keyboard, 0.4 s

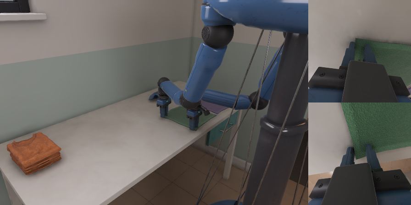R 251 667 1178, 4 100 5, 66 -7 75, 31. L 79 665 1326, 4 100 6, 62 -7 78, 24. Base. Camera 1484, 1 40 92, 100 -2 0

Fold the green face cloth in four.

R> d2 f2 w2 x9 L> d2 f3 w2 x6
